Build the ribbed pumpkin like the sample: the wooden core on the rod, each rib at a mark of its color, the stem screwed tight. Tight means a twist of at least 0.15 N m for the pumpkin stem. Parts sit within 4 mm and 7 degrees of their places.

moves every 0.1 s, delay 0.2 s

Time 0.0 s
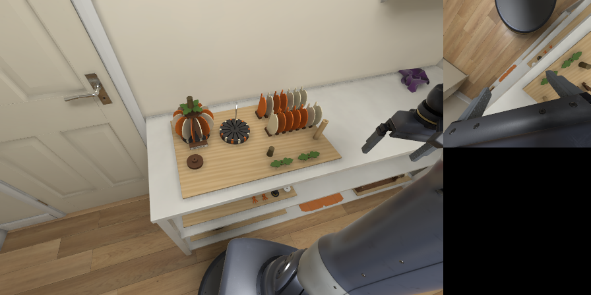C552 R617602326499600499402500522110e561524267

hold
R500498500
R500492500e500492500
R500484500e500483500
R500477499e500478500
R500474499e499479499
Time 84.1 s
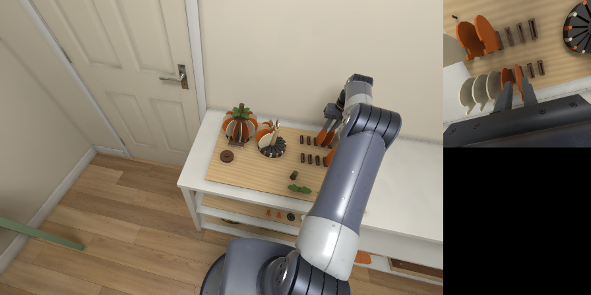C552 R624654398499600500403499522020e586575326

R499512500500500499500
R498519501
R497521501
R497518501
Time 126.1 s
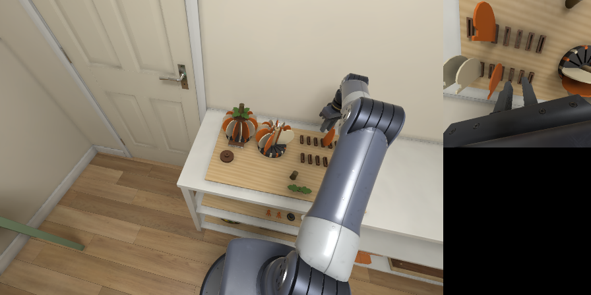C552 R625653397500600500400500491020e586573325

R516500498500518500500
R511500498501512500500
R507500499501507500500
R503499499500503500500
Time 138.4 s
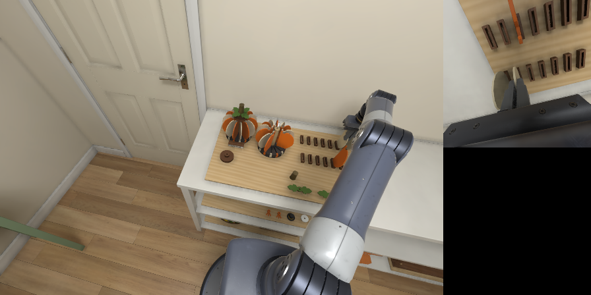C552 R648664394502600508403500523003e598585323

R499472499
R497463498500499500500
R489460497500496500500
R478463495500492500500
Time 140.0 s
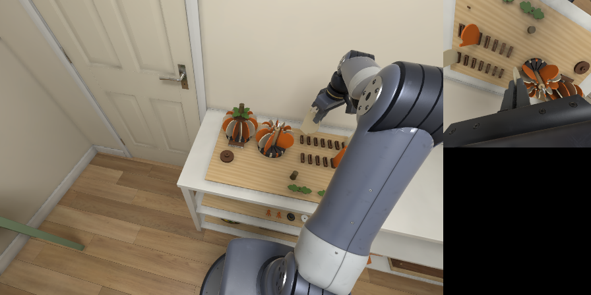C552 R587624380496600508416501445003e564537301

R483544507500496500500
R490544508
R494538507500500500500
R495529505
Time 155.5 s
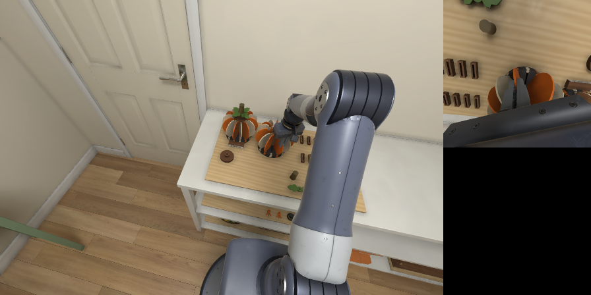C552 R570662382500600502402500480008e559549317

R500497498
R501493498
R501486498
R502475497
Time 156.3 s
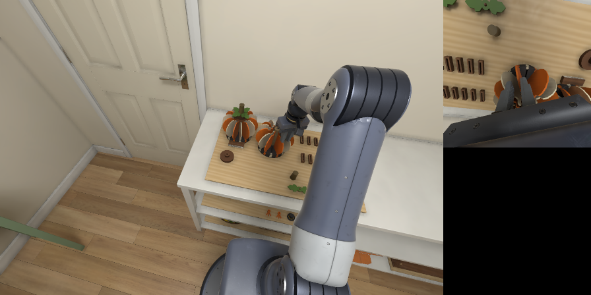C552 R574648381500600502402500482020e559543311

R553501505503507500500
R558505505503508501500
R559505505503508500500
R562505506503508500500
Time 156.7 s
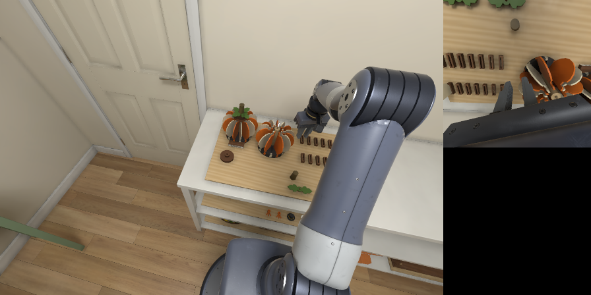C552 R594648383499600506400500491020e569546311

R562505506503508500500
R562505506504509499500
R560505505504509499500
R559505505503508499500
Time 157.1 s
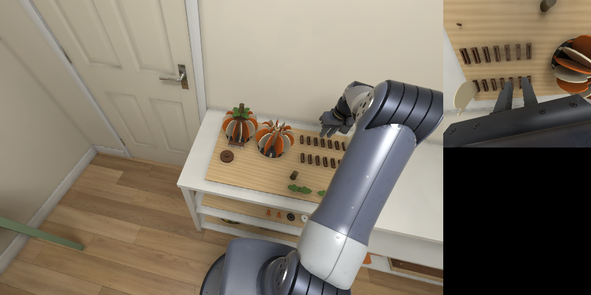C552 R620650386500599511400500504020e582555314

R557505505503508499500
R551504505503507499500
R545503504503506499500
R535502503502505499500
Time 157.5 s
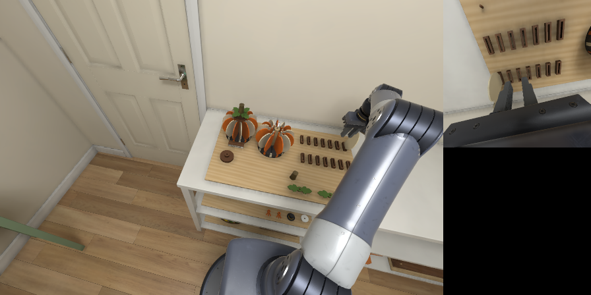C552 R644653389502599514401500515020e595568316

R526501502502504499500
R518501501
R511500501501502500500
hold
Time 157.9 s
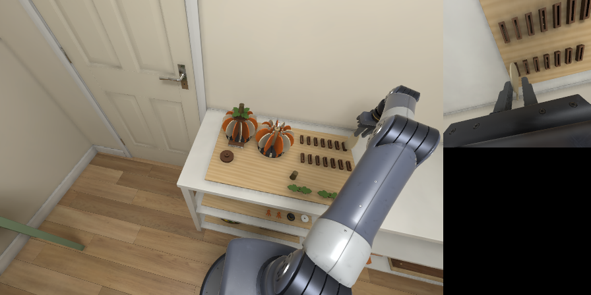C552 R657654390504599517402500521020e601578317

hold
R500499499
R500499499
R500500499
R499505500
R499512501
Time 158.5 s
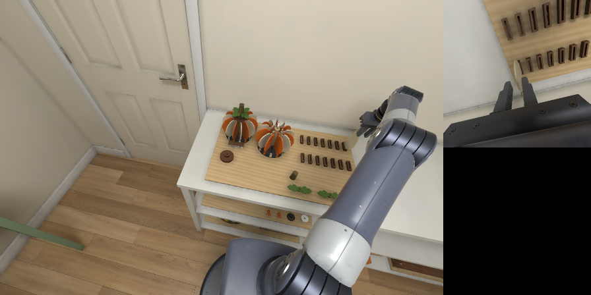C552 R658654390504598517402500522020e602580317

R498519502
R497522502
R496517501
R497510501500500499480
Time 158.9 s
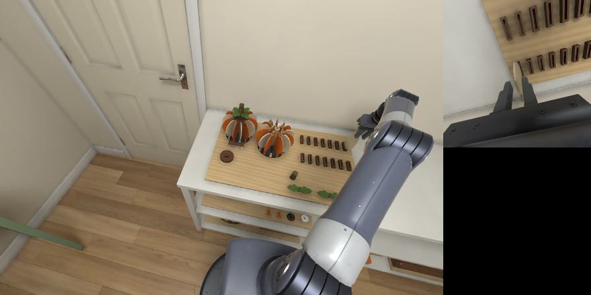C552 R658660391503598517402500522020e603583319

R498504500
hold
R499499499
hold
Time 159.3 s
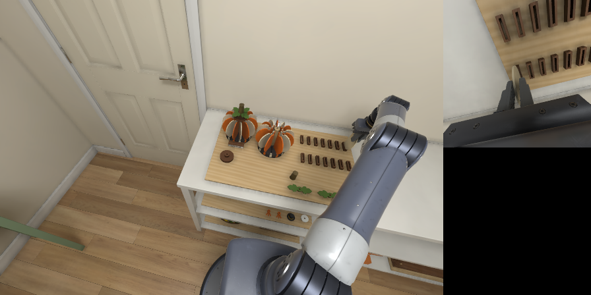C552 R657665392504598517402500522004e602584319

hold
hold
hold
R500498499
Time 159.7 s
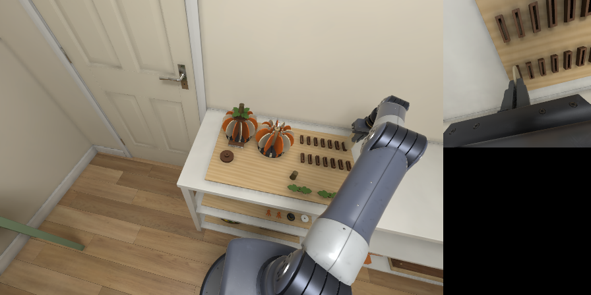C552 R657665392504598517402500522003e602584319

R500493499
R500485499
R499473499
R497463499
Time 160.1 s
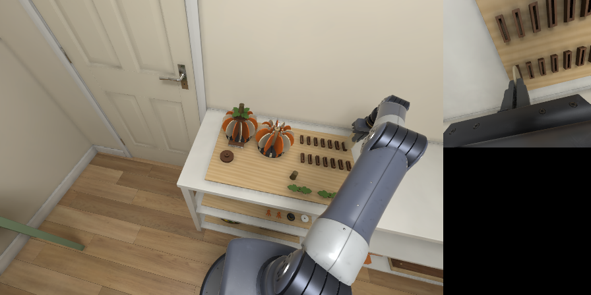C552 R657663392504598517402500522003e602583319

R487462497
R475465495
R459472492
R447478490
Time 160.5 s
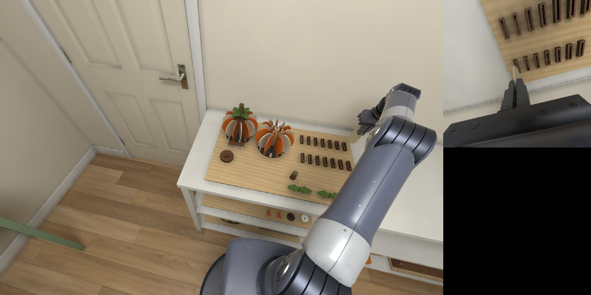C552 R652647391505598517402501522003e598571316

R440481489
R440482488500501501500
R438481488
R439481488
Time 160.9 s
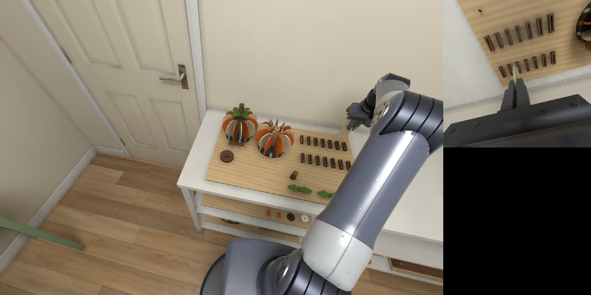C552 R628638386505598517403501523003e583551309

R439481488
R439481488
R440481488
R440481489
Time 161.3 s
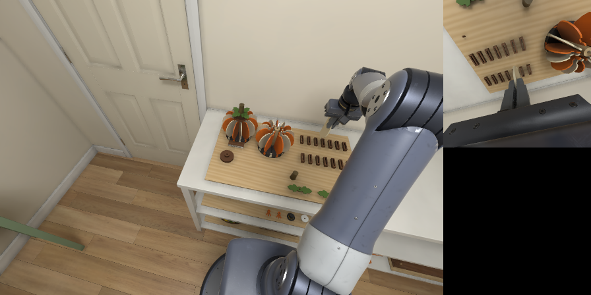C552 R605631382505598517403501523003e568538301

R440482489500501501500
R442484489
R447492492
R457504496
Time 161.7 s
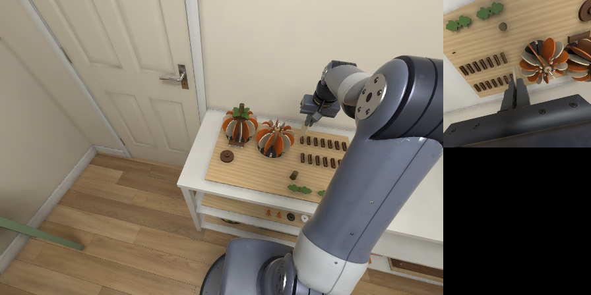C552 R579624377505598517403501524003e556531292

R470522502
R482537507
R493545510
R500544510
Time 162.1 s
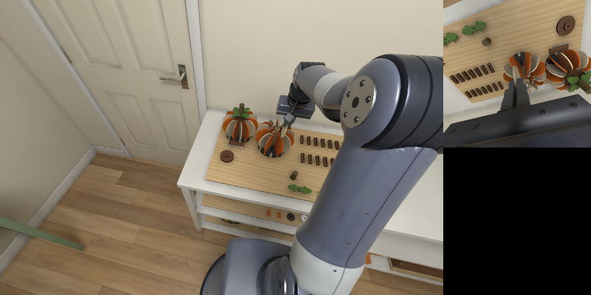C552 R563629377505598517403501524003e552532295

R502537509
R502529507
R502519504
R502510502
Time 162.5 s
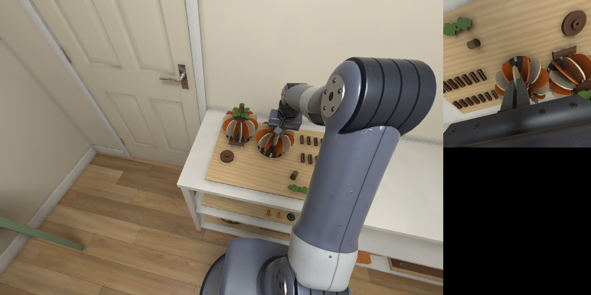C552 R562646381504598517403500524003e553538305

R501504500
hold
hold
R500500499
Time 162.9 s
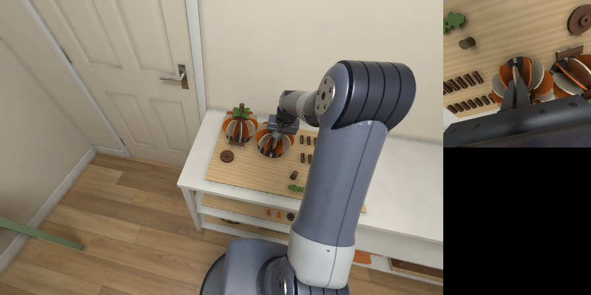C552 R562651382505598517403500524003e553540307

R501502499
R501503498501500500500
R501504498
R501505498
R501506499
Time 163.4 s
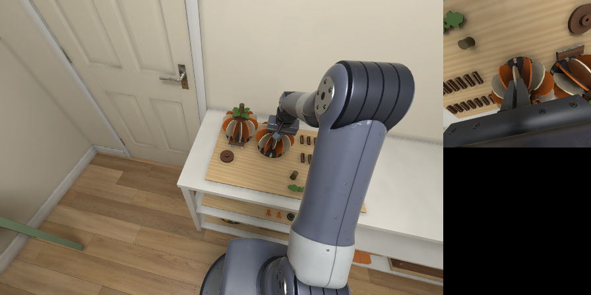C552 R562652382505598518403500524003e553540308

R500505499
R500505499
R500505499
R500505499
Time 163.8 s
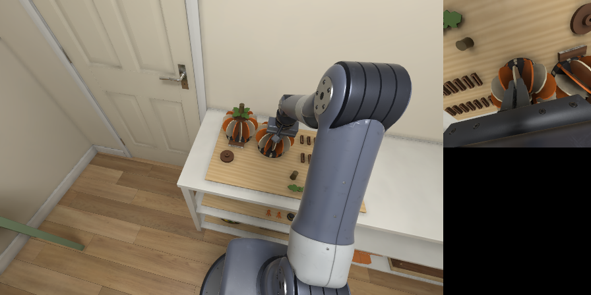C552 R562655382505598518403500524003e553541309

R500504499
R500505499
R501505499
R501505499
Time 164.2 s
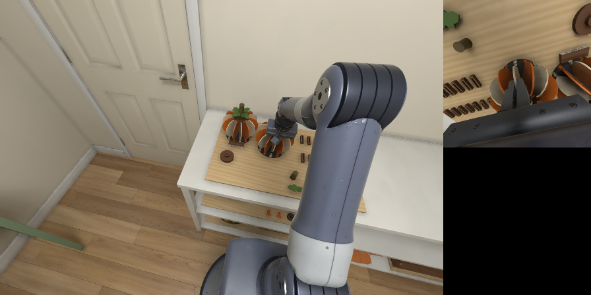C552 R562657382505598518403500524003e553542310

R501505499
R500505499
R500504499
R500504499
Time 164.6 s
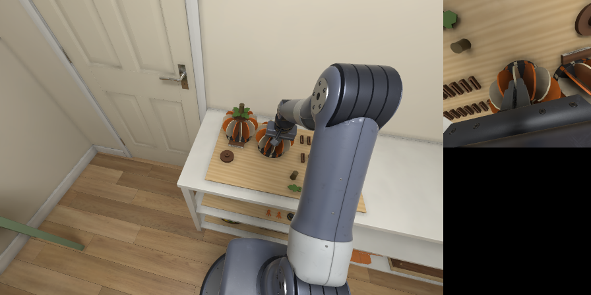C552 R562660382505598518403500524003e554543312

R500503499
R500502499
R500502499
hold
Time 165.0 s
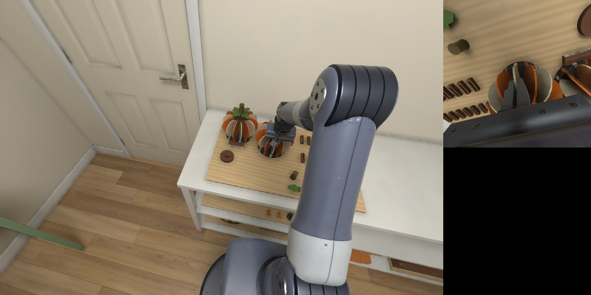C552 R562662382505598518403500524003e554544312

hold
hold
R501501499500500500512
R501500499
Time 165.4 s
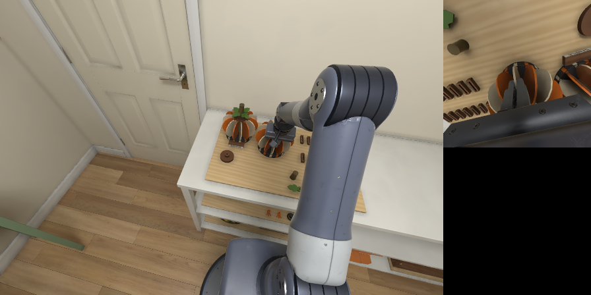C552 R562662382505598518403500524003e554544313

hold
R500498499
R500493498
R499486496
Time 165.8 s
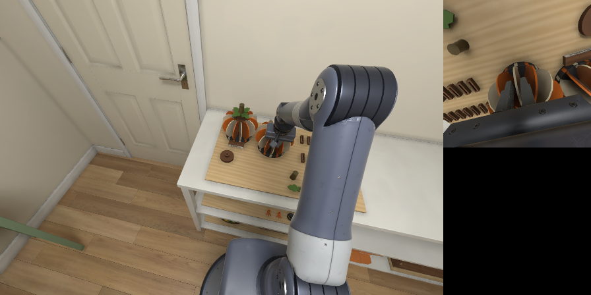C552 R562662382505598518403500524015e554544312

R498476492
R495470490500500500525
R488475492499500501500
R480486495498500501500
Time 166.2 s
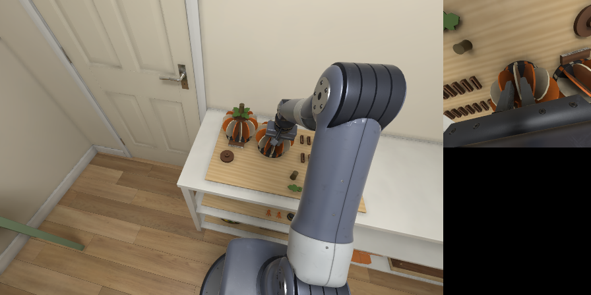C552 R562654380505598518403500524017e553539306

R469502499497500501500
R459516502496500501500
R452525504495499501500
R447528505495499502500
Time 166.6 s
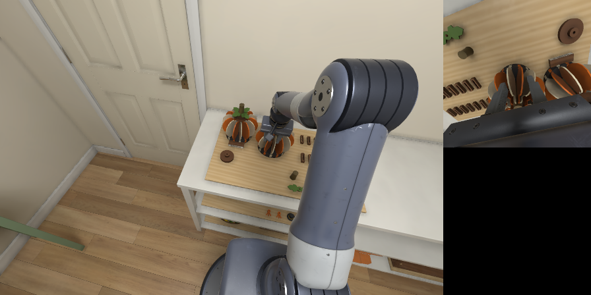C552 R549653379504599514403500524040e547540307

R447527505495499502500
R449526504495499502500
R453524504496499501500
R459521503496500501500
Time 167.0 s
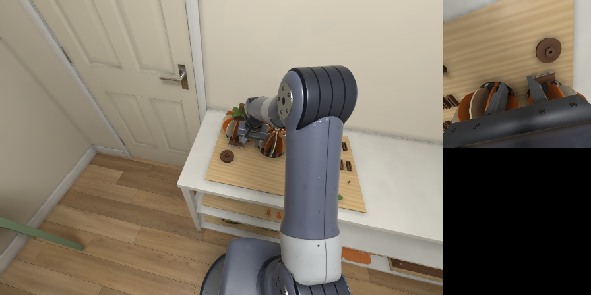C552 R529663381502600507403500523040e536549317

R468517502497500502500
R476513501498499502500
R484508501
R490504500499500500500
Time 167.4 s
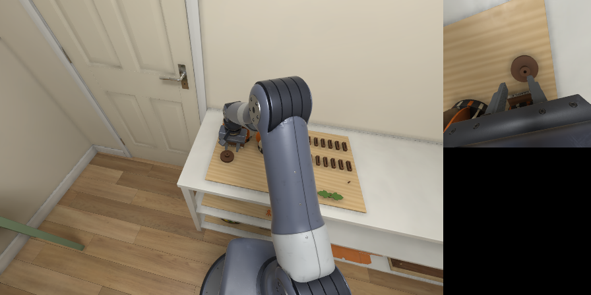C552 R513672382501600501403500522040e528557322

hold
hold
hold
hold
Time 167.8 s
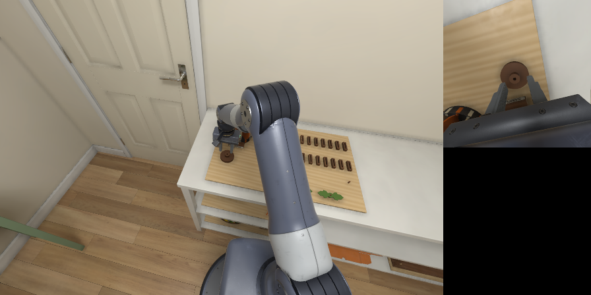C552 R509674383501600500402501522040e527559323

R503505499
R505510498
R505516498500500501500
R503518499
